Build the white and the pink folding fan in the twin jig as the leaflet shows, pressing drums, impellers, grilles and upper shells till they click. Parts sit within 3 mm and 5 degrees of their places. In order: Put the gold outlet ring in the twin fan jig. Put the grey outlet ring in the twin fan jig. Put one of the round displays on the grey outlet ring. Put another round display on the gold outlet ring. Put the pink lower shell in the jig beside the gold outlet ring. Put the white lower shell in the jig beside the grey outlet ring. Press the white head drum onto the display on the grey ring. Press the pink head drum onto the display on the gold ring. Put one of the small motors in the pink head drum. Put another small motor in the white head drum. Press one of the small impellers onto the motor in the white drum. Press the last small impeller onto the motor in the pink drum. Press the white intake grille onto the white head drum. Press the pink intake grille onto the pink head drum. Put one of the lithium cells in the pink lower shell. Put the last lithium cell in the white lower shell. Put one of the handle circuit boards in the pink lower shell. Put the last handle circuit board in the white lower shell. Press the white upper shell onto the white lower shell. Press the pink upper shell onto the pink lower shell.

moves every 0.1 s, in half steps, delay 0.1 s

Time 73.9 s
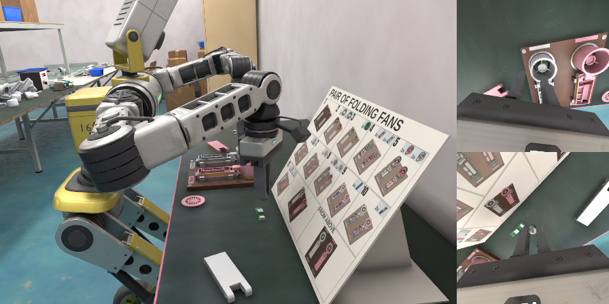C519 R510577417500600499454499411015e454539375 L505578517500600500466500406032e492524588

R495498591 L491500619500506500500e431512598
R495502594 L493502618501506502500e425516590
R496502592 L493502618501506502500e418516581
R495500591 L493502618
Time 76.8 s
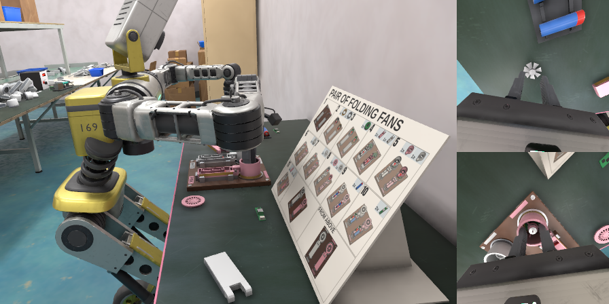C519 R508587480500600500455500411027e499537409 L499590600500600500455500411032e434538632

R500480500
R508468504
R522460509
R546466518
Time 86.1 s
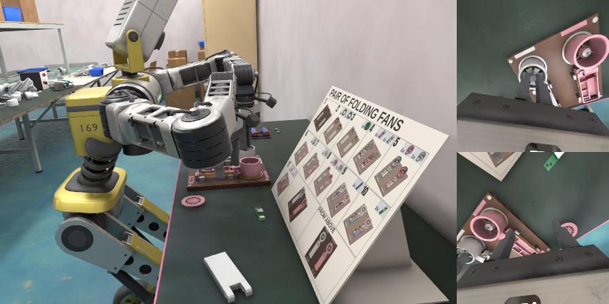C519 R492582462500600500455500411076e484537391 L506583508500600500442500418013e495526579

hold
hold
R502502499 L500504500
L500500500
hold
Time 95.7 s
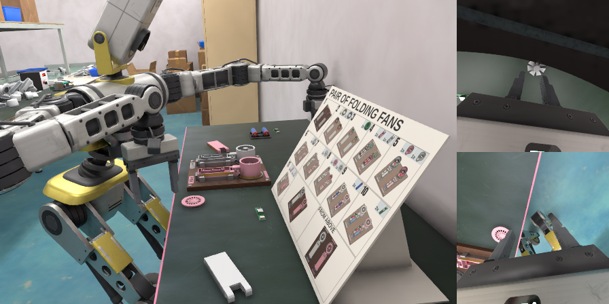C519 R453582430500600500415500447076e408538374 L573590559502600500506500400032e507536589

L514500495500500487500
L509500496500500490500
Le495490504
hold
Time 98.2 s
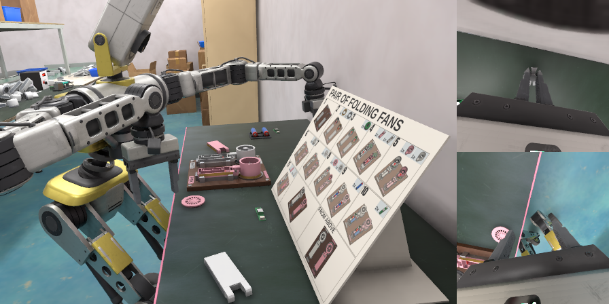C519 R453582430500600500415500447076e408538374 L573586554513599500502500400013e505534591

L427458415501532502500
L420480410500534503500
L418496406500534503500e507490490
L417502405498534501500e511488484
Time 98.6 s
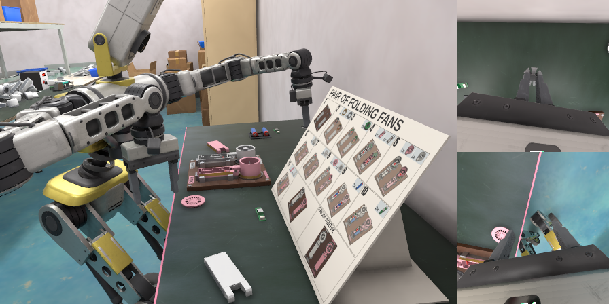C519 R452582430500600500415500447076e408538374 L558576537513599498480500402013e504532592

L417502405498536501500
L416502408500536503500
L416502408501534502500
L416502408500534500500
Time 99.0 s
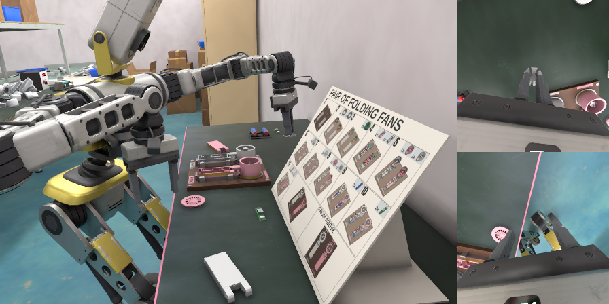C519 R452582430500600500415500447076e408538374 L540576516511599495455500411013e508530586

L418500406498534501500e528484437
L419500408498534501500e526480428
L423504413498532501500
L430510422498530501500
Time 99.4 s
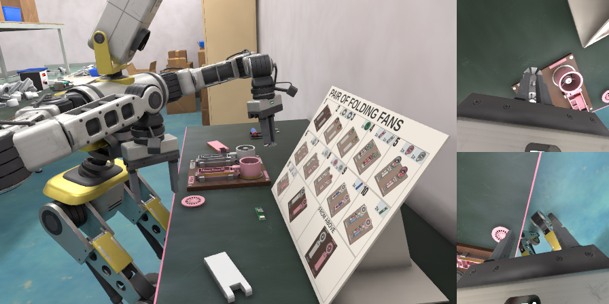C519 R453582430500600500415500447076e408537374 L521576496509599492433501426013e514527572

L445514439500524500500
L463514460500516500500
L482510479498508501500
L494504492
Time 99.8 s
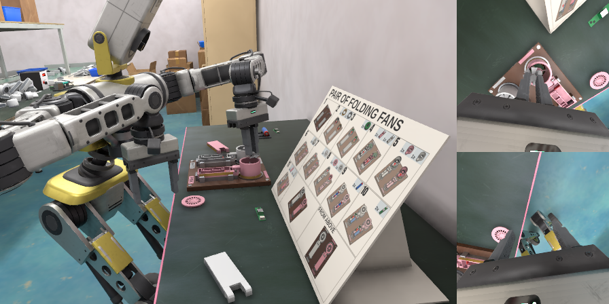C519 R452582430500600500415500447076e408537374 L509579482508599491421501439013e518527558

hold
hold
L498504497
L495510494
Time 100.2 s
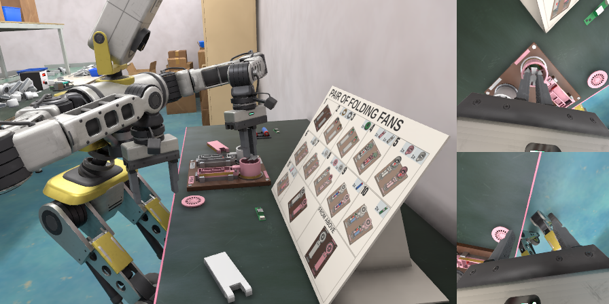C519 R453582430500600500415500447076e408537374 L508579481507599490420500440013e518527557

L496516495
L499518498
L500518500
L500516500
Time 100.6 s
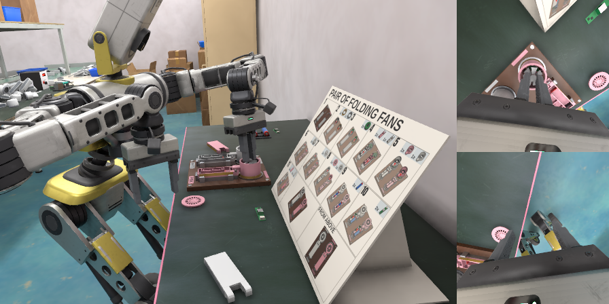C519 R453582430500600500415500447076e408537374 L507583480507599490420500440013e518528556

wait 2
L500504500
L500500500
L500498500
hold
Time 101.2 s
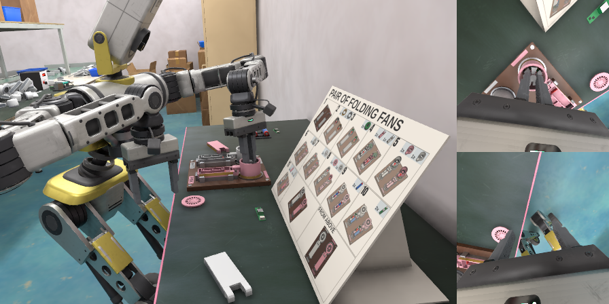C519 R452582430500600500415500447076e408538374 L507583480507599490420500440013e518529556

hold
L500500500500500500514
L500500500500500500505
hold
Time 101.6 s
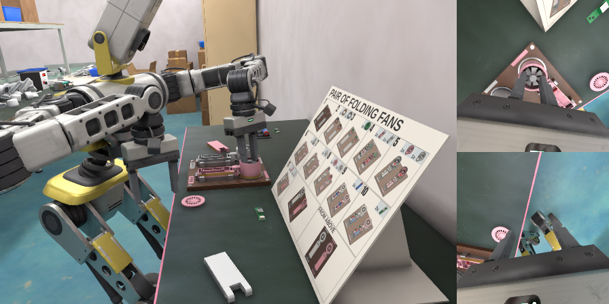C519 R453582430500600500415500447076e408537374 L507583480507599490420500440023e518529556

hold
R504502505 L503494500
R512504513 L506480501e497484502
R527512530 L519474506500492500500
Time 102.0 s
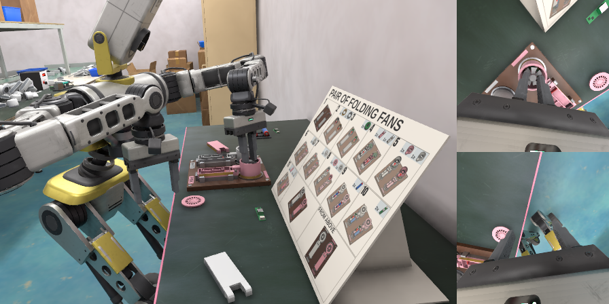C519 R453582431501600500415500447076e409538374 L508582480507599490420500440018e518529556

R544522549500498500500 L538476511500484500500
R557530560500496500500 L564484515500474500500
R558532561 L589492519500464500500
R548528554500498500500 L609498519500458500540
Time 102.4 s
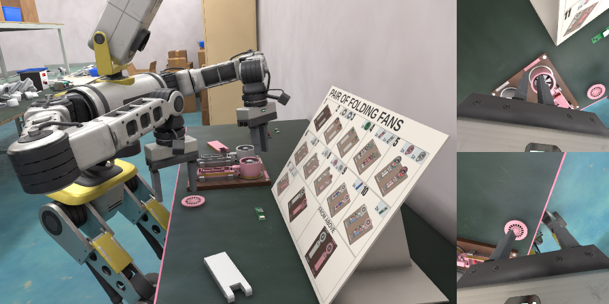C519 R463587442500600500416500446076e425540379 L519578483509599491430500428018e517526559

R533520538 L616500516500454500540
R519510518 L619502509502454499540e503498480
L618504502502454499525e506498461
R501500502 L619514496499454498500e507508450
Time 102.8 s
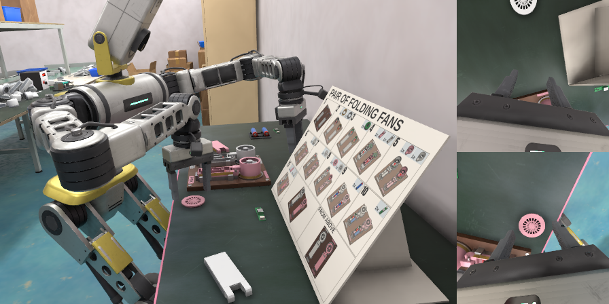C519 R470591449500600499416500445076e436542385 L544578486510599496459500409073e518527558

L618530492499454498500e507514432
L609540486500458497500
L590544483500464497500
L572544484500470497500
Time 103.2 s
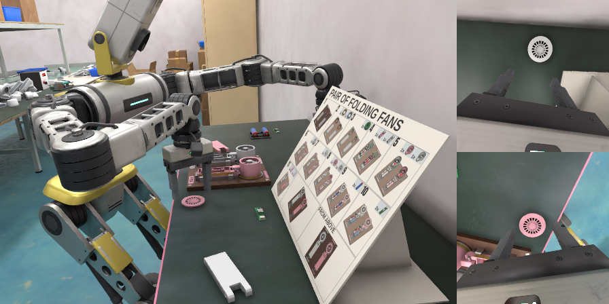C519 R470591449500600500416500445076e436542385 L569584484511599499491500400076e519530544

L552536486500478497500
L533524488500488497500
L517510492499494498500
hold
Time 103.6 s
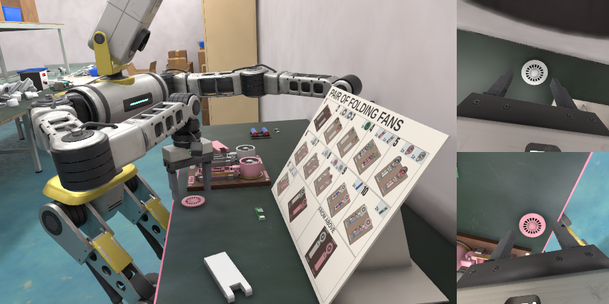C519 R470591449500600500416500445076e436542385 L579591481512599501506500400076e517536528

hold
hold
L502510499
L502520496
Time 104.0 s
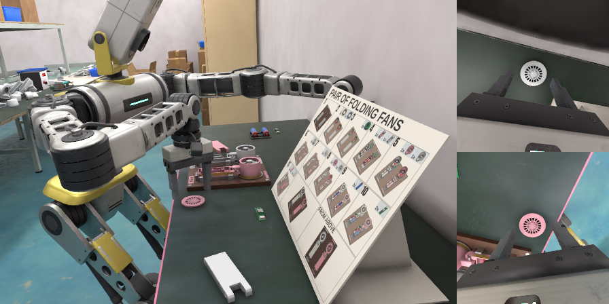C519 R470591449500600500416500445076e436542385 L579591481512599501506500400076e517536526

L500520497
L500514500
L500510500
L502508499
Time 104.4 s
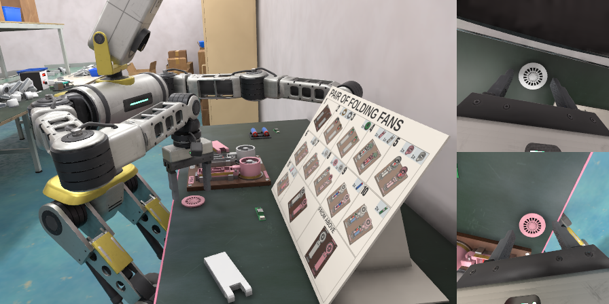C519 R470591449500600500416500445076e436542385 L579595481512599501506500400076e516538526

hold
hold
hold
L500500500502500499474
hold
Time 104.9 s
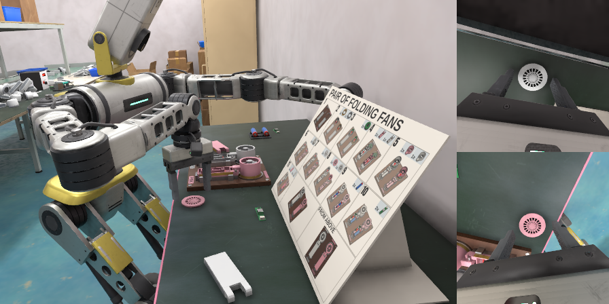C519 R470591449500600500416500445076e436542385 L579596481512599501506500400076e516539525

hold
hold
L496494501500502500500
L490480503500504500500
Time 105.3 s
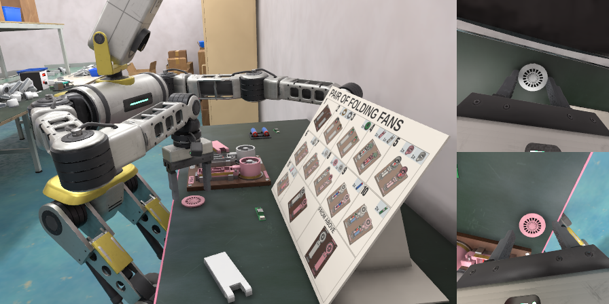C519 R470591449500600500416500445076e436542385 L579596481512599501506500400057e516539525

L479460508498508501504
L459442515498516501500
L442434523500522500500e510458587
L423444530501530502500e504462592
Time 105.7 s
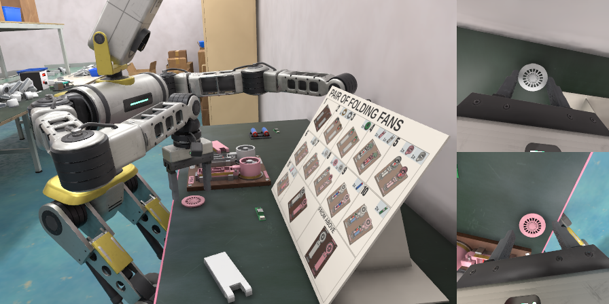C519 R470591449500600500416500445076e436542385 L574588482513599500499500400057e518534536

L406460535501536502500e498470594
L394476539501540502500e492484593
L385490540500542503500e487494590
L384500541500544503500e482498583
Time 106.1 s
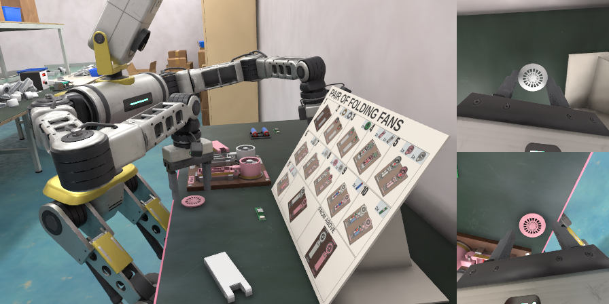C519 R470591449500600500416500445076e436542385 L555578490513599497473501404057e518527557

L383502544502544503500
L382502543502544503500
L384500541500546503500
L393500540500542503500
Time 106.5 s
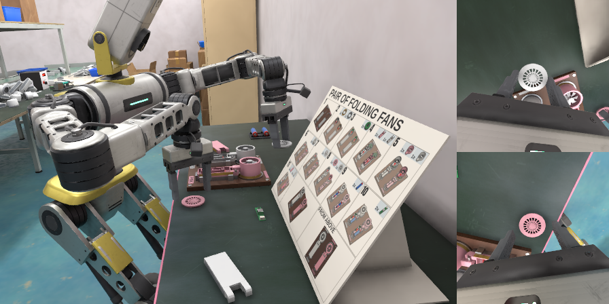C519 R470591449500600500416500445076e436542385 L529578499511599493443501418057e514528574

L403504534501538502500
L427506526501528502500
L455506516501518502500e491496514
L478504507
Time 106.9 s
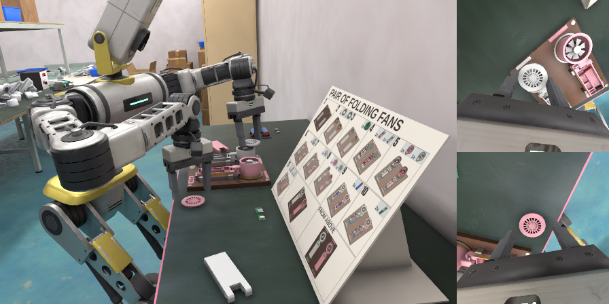C519 R470591449500600500416500445076e436542385 L509578507509599490423501436057e509529584

L491502502
hold
hold
R500510500 L502506499
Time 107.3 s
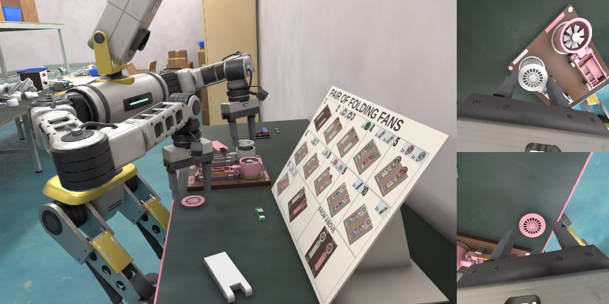C519 R470591449500600500416500445076e436542385 L506579508508599490421500439057e509529585

R501520502 L503512500500502500500
R501520502501500502500 L501512502
R500514500 L500510500
R500510500 L500510500
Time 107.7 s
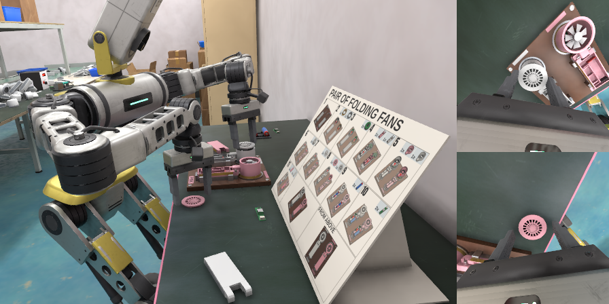C519 R470594449500600500416500445076e436544385 L506581508508599490420500440057e509530585

R500508500 L500510500
hold
hold
hold
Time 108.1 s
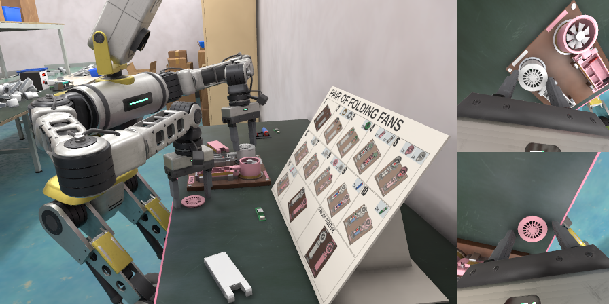C519 R470596449500600500416500445076e436545385 L506582508508599490420500440057e509530585

L500500500
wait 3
L500500500500500500514
L500500500500500500511
hold
hold
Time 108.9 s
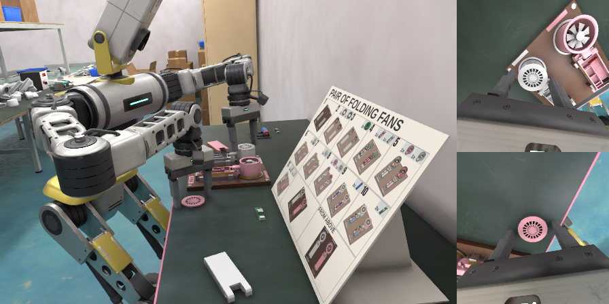C519 R470596449500600500416500445076e436545385 L506582508508599490420500440068e509530585

L500496500504500502500
L500488500514500512500
L500482500519500516500
L499486498512500509500
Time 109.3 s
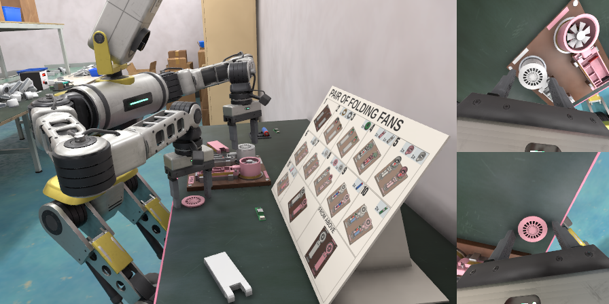C519 R470596449500600500416500445076e436545385 L506580508502600497420500440068e510529582

L500492500
hold
L500500500
L500500500500500500472
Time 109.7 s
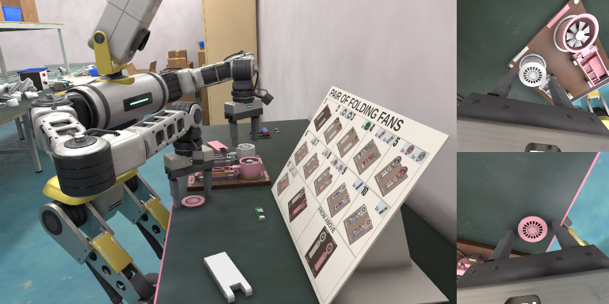C519 R470596449500600500416500445076e436545385 L506579508500600500420500440068e511528579

hold
hold
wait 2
L500506500
L500514500
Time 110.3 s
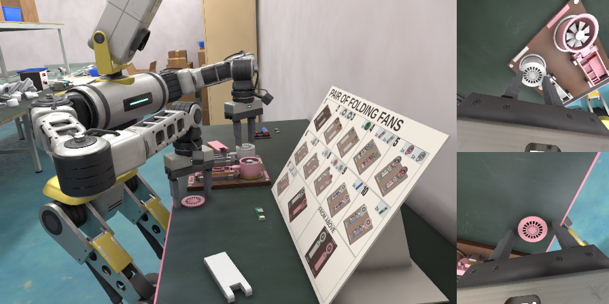C519 R470596449500600500416500445076e436545385 L506579508500600500420500440040e511528579

L500518500
L500516500
L500510500
hold
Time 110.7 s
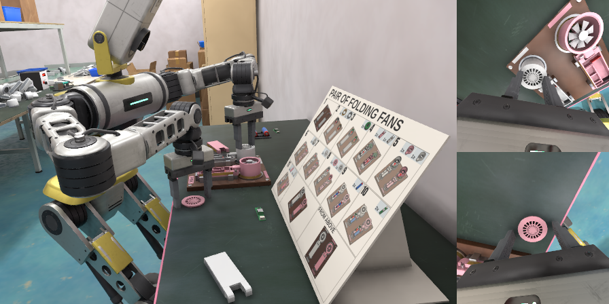C519 R470596449500600500416500445076e436545385 L506582508500600500420500440040e511529579

L498504501
L498500501
L498498501
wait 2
R500500500500500500474
hold
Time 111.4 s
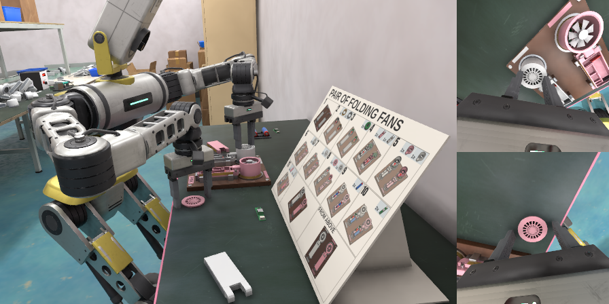C519 R470596449500600500416500445076e436545385 L506581508500600500420500440040e511529580

hold
hold
hold
R503494500 L502490503500504500500
R505486504 L504478512500510500500
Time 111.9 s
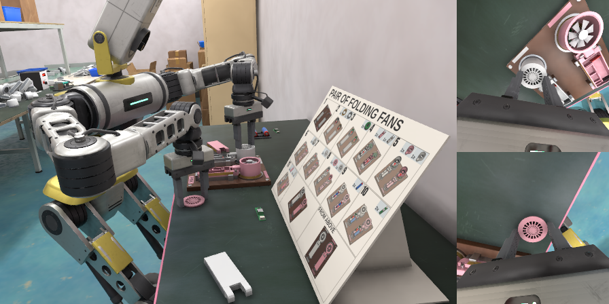C519 R470596449500600500416500445057e436545385 L506581508500600500420500440040e511529580

R513472510500498500500 L507480527500520500500
R522458519500496500500 L512488543500534500540
R537446530500494500500 L517494557500546500540
R548440541500494500500 L520498567500552500528
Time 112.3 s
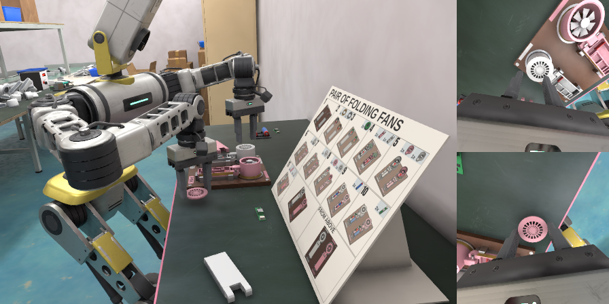C519 R473590451500600500417500444057e440542387 L508578513500600500412500453054e508529585

R557450550500494500500 L521500572500554500500
R565464554499492498500 L521500572502556499500
R569480556500490497500 L521500569502558499500
R567492557502490499500 L521500569500558500500
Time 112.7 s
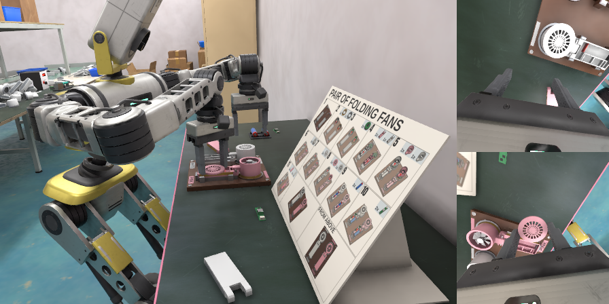C519 R485579462499600500420499440057e452536399 L512577529500600500400500492082e499533599

R566498556502492499500 L520500570500556500500
R565500554499492498500 L521500572502556499500
R556504545499492498500 L521500572502556499500
R545506537500494497500 L521500569501556502500
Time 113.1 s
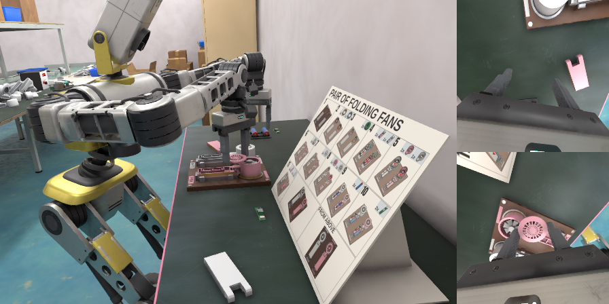C519 R500578474499600500425499434057e462534414 L517577544500600500406500535082e487537609

R531506525 L521502569501558502500
R521506515502498499500 L521504572502558499500
R510504507500498500500 L521508572500556497500
L521516569500556500500e462514516
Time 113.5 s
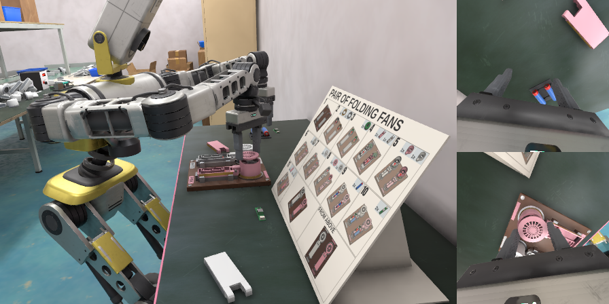C519 R507579480500600500427500432057e465534422 L522578560500600500430500571082e477539614

Re502502499 L521524569500558500500e467516512
L520528570500558500500
L519526566502552499500
L516526558502546499500
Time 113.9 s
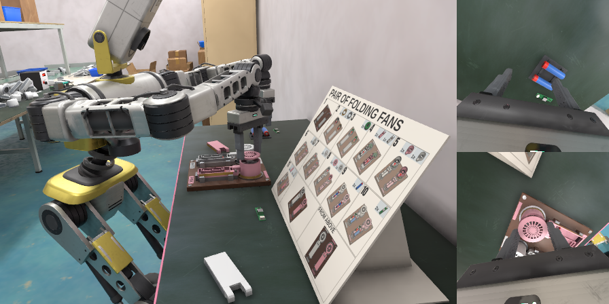C519 R507579480500600500427500432057e466534422 L526582575500600499466501594082e469542618

L514516542500536500500
L507510527500522500500
L504504512502510499500
L501502504
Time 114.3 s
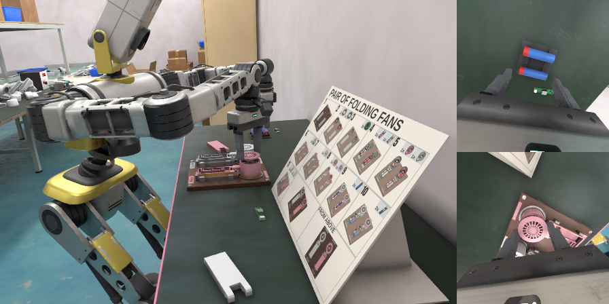C519 R507579480500600500427500432057e466534422 L529586585500600500492500600082e466542619

hold
L500500500500500500500
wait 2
R502504499 L502508499
R502508499 L503520498500502500500
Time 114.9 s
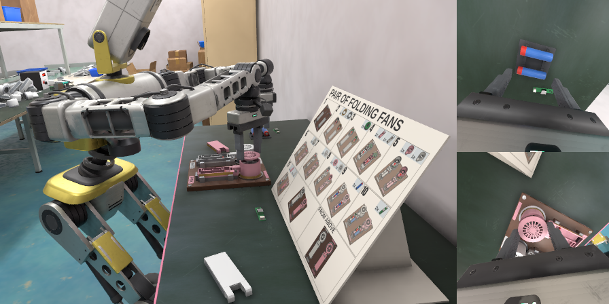C519 R507579480500600500427500432057e466534422 L529587586500600500493500600082e466542619

R502512499 L504522499
R500512500 L503518500
R500510500 L500514500
R500510500 L499510498
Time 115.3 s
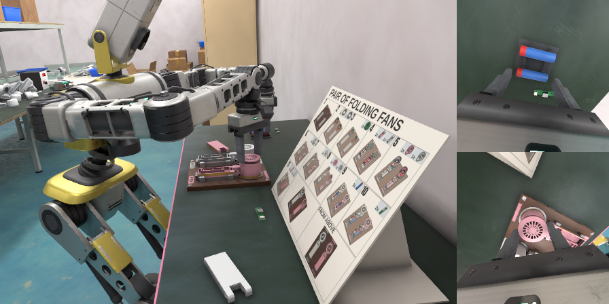C519 R508581480500600500427500432057e466535422 L530591586500600500494500600082e466542619

hold
L500502500
hold
hold
R500502500500500500514
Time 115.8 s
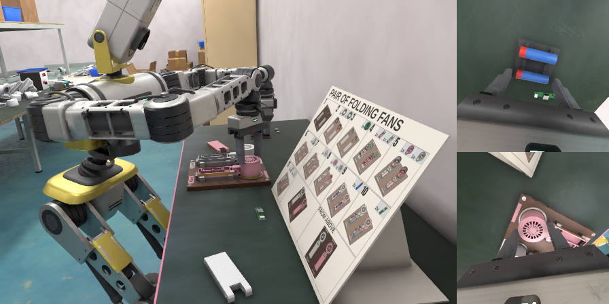C519 R508582480500600500427500432057e466536422 L530592585500600500494500600082e466542619

R500502500500500500511
hold
hold
hold
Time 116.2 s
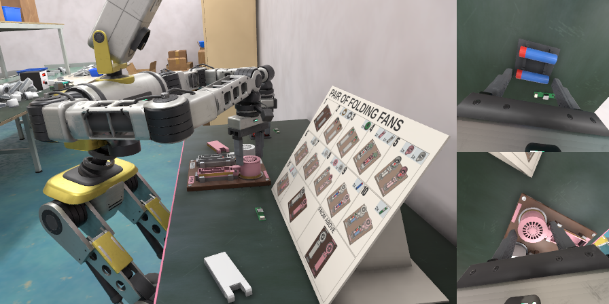C519 R508583480500600500427500432068e466536422 L530592585500600500494500600082e466542619

R500490500
R500478500
R500480500
R500490500
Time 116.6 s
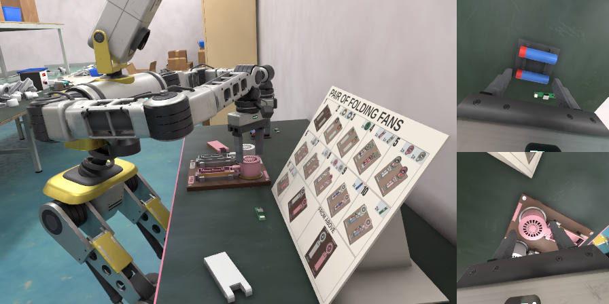C519 R508580480500600500427500432068e466535422 L530592585500600500494500600082e466542619

hold
hold
R500500500500500500472
hold
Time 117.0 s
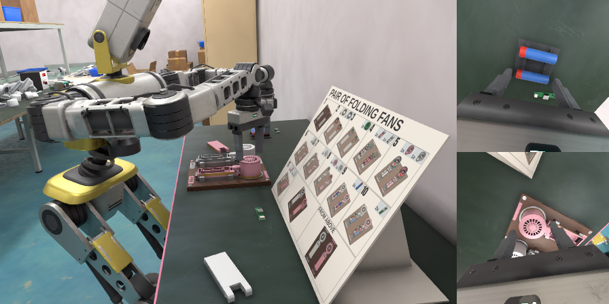C519 R508579480500600500427500432067e466534422 L530592585500600500494500600082e466542619

hold
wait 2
R500506500
R500512500
R500516500
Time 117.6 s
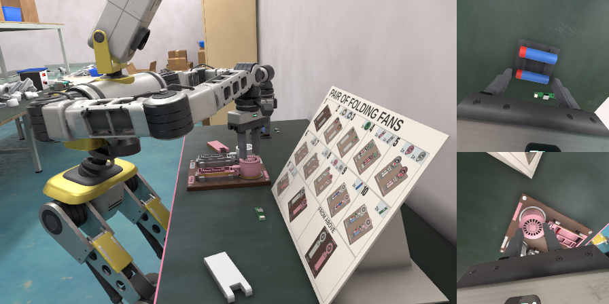C519 R508579480500600500427500432040e466534422 L530592585500600500494500600082e466542619

R500516500
R500512500
hold
R500504500
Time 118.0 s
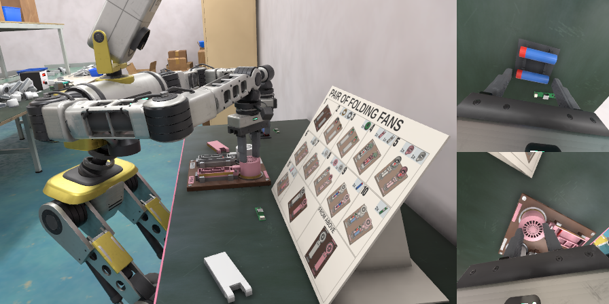C519 R508582480500600500427500432040e466536422 L530592585500600500494500600082e466542619

R500500500
R500498500
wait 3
L500500500500500500475
hold
hold
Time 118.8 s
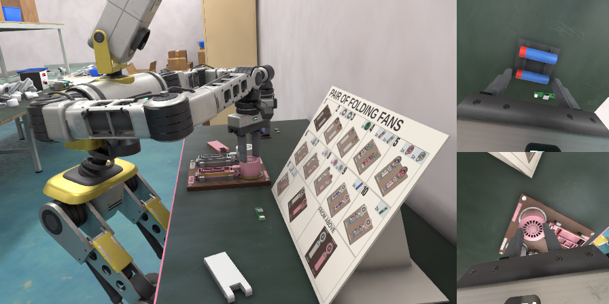C519 R508581480500600500427500432040e466535422 L530592585500600500494500600080e466542619

hold
R500496497500502500500 L499494498
R501486494500508500500 L496482495500498500500
R500480487500516500500 L494462485500494500504
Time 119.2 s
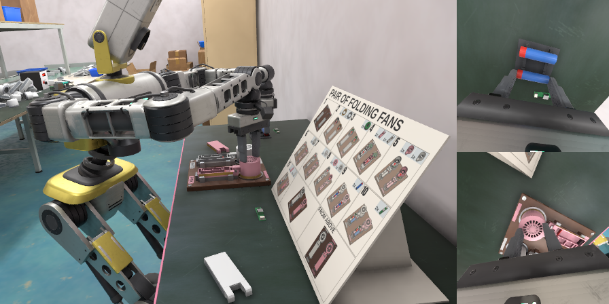C519 R508581480500600500427500432040e466535422 L530592585500600500494500600064e466542619

R501482474500530500500 L487438465500486500500
R503488463500546500512 L474428442500476500500
R503494450500562500500 L465438419500466500500
R504498445500570500500 L460460405500462500500
